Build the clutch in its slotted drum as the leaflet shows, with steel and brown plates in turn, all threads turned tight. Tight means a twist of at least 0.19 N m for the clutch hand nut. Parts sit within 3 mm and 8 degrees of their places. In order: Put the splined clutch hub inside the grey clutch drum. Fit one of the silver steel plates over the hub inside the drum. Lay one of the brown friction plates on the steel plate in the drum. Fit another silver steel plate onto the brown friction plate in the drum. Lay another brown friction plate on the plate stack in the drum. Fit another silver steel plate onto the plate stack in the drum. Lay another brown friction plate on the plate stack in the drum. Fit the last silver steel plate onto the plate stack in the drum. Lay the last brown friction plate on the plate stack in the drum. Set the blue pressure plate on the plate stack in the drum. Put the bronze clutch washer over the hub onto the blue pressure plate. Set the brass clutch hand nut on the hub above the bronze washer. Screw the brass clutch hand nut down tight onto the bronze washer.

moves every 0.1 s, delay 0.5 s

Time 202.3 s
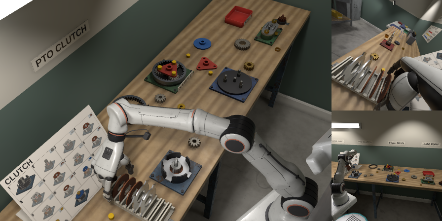C548 R458798433513599498446505416079t521498677i522635678m509562605r486558594l470555585e559722431

hold
hold
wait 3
R502498499
hold
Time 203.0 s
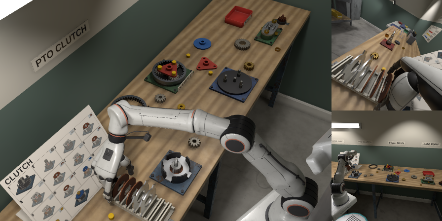C548 R458799433513599498446505416080t521497677i522635678m509562606r486557594l470555585e559722431

hold
R501499500
hold
Rt500505500i500494500
hold
R501499500t500505500i500494500
Rt500505500i500494500
Rt500505500i500493500
Rt500505500i500494500
Rt500503500i500496500m500500499r500500499l500500499
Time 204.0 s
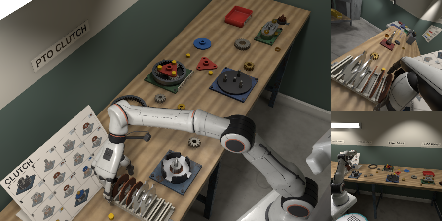C548 R458799433513599498446505416078t521498677i522634678m509562606r486557594l470555585e559722431

Rt500505501i500494501m500500496r500500496l500500497
Rm500499495l501500496
Rm500500495r500500496
Rt500505500m500500495r500500496l501501496
hold
Rm500500496r500501496l500501497
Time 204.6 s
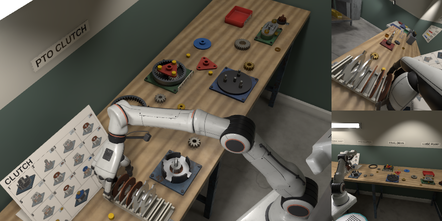C548 R458799433513599498446505416068t522505676i522626678m509562605r486557594l470555584e559722431

Rm500501496l500501498
hold
Rr499502498l500501498
R501495500
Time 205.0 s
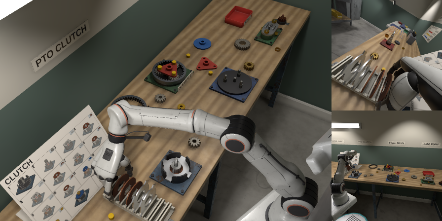C548 R458799433513599498446505416068t522505677i521626678m509562599r486557588l470556580e559722431

R501488500
R502478501
R503466503
R508464510
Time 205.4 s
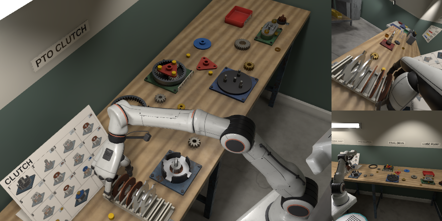C548 R458799433513599498446505416068t522505677i521626678m509563594r486558586l470557577e559722431

R518473525
R526482538
R530486543
R534490539
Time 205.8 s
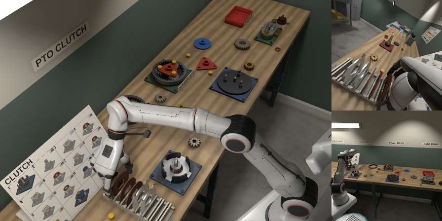C548 R458792434513599498446505416068t521505677i521626678m509563594r486559584l469558576e560722431

R540492531500500500500
R547493524499500501500
R552494515499499501500
R553496508499499501500
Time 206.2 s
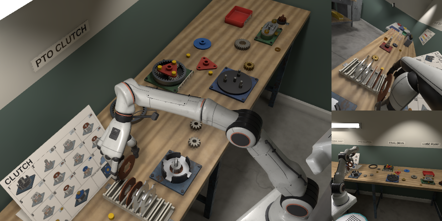C548 R466782446512599498446505416068t521505677i521626678m509563594r486559584l469558576e564719434

R551497504498500501500
R547498504498500501500
R537498503
R528499501499500500500
